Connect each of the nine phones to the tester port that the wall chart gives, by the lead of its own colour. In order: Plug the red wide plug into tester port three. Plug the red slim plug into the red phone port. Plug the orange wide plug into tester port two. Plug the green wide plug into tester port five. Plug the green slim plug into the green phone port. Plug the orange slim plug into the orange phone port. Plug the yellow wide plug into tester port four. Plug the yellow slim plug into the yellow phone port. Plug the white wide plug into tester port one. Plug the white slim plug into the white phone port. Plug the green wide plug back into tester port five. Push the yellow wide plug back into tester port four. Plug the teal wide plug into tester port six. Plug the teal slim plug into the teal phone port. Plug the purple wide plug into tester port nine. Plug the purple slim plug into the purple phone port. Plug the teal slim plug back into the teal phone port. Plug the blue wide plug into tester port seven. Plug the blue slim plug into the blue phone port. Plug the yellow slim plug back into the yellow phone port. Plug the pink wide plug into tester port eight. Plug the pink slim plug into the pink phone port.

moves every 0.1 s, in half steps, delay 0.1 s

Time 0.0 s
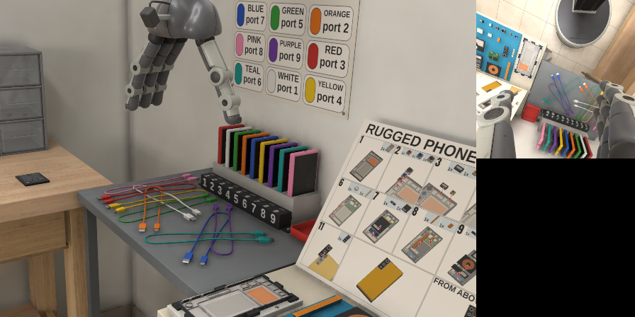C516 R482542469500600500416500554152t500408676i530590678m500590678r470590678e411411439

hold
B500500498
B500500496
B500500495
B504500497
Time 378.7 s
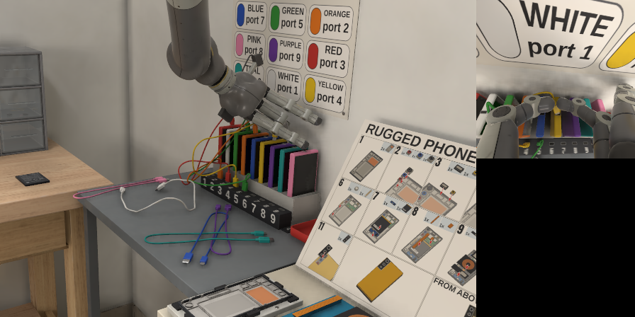C516 R527570556569560540556490418002t500486659i530614666m500512661r470615665e471468451

R498500493508500491500i500501499r500497502
R495502493508500491500m500494497r500497502
R495502493509500492500r500497502
R495502493508500494500
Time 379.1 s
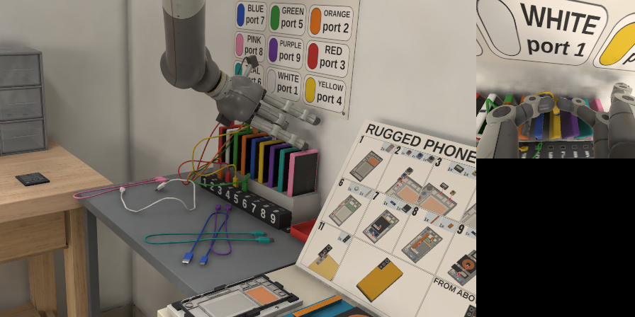C516 R527570555573554543555491417002t500486658i530610669m500511661r470611668e472471449

R497502492507500492500
R495502493507500492500
R495504493508500491500
R495506493508502491500
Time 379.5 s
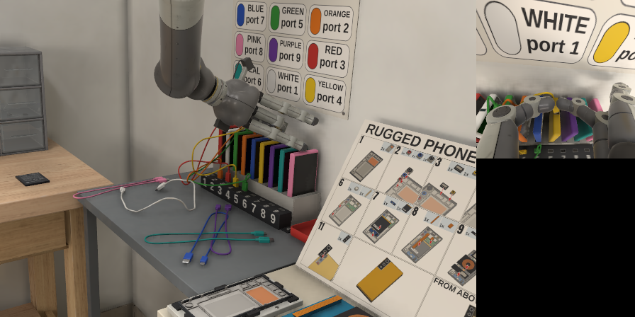C516 R526569554576547546555493417001t500486658i530609669m500511661r470608670e474474446

R495506493508502494500
hold
hold
hold
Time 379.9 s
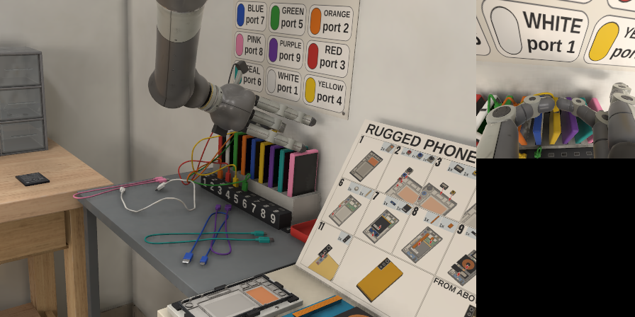C516 R526569553578541547554494416001t500486658i530609669m500511661r470608670e475479444

R500504497500506500500
R501504496500512500500
R501506496500514500500e501514511
R501506496499514502500
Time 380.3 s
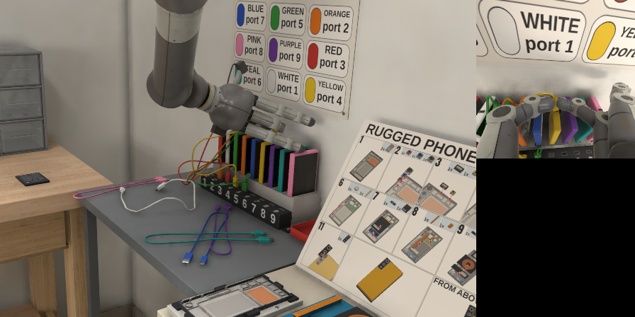C516 R526569553580540544550494414001t500486658i530609669m500511661r470608670e475479445

R501506496499514502500
R500508497500512500500
R500508497500508500500
R503510497
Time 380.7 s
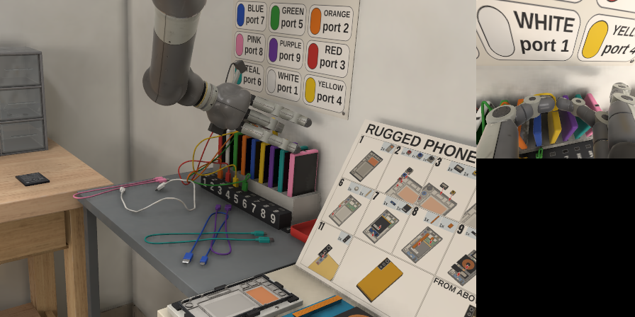C516 R526569552584540537542494409001t500486658i530609669m500511661r470608670e475482449

R503512497
R500514497
hold
hold
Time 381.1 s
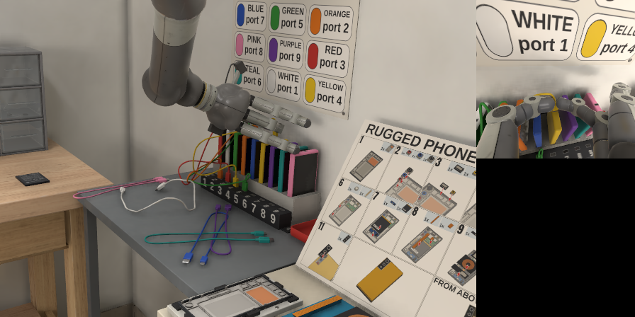C516 R526570552585540535541494409001t500486658i530609669m500511661r470608670e475482449

hold
hold
R500512497494504498500t500503498m500493496
R500512497490506494500t500505497i500504497m500490494r500499500
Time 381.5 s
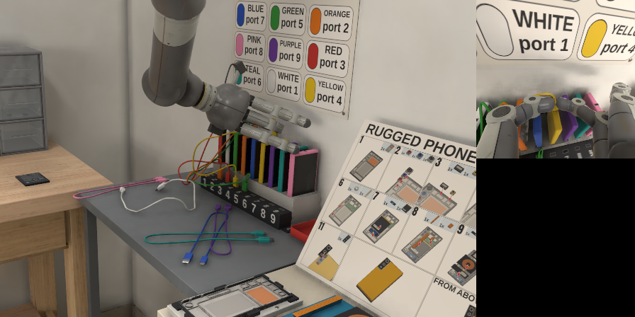C516 R526570552585540535540493409001t500486658i530609669m500511661r470608670e475482449

R501512498490506494500t500507497i500502499m500488493r500497502
R503510497490506494500i500501499r500495503
R501512496i500499500r500493504
R501514496497502500500t500506497r500495502
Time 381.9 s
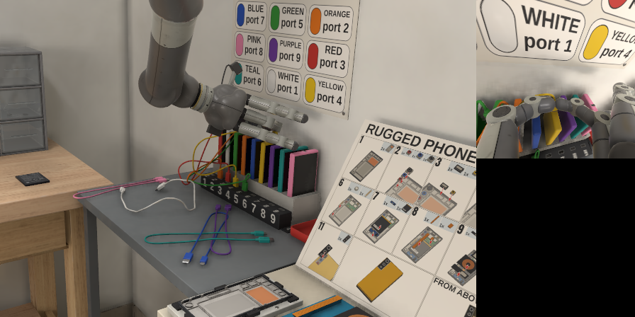C516 R526570552588537529537485408000t500487657i530609669m500509660r470604672e474483455

R502516494i500495503m500489494r500496502
R504518495i500493504r500496502
R504520495i500493504r500495502
R502520494
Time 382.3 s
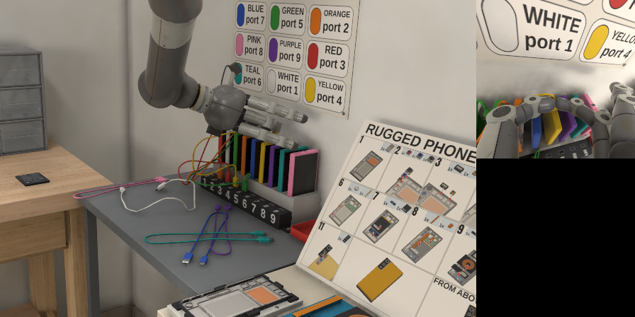C516 R526570552588537529536484408000t500487657i530604672m500509660r470598675e474484455

R504522493i500496502
hold
R502520494
Ri500497501
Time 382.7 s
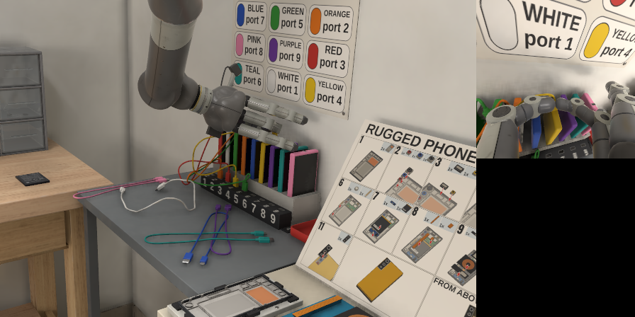C516 R526571552588537529536485408000t500487657i530599675m500509660r470595676e474484455

hold
hold
R501512498t500505497i500502499m500491494r500503499e501508498
R500504500t500501499i500513493m500497497r500514493e501504498
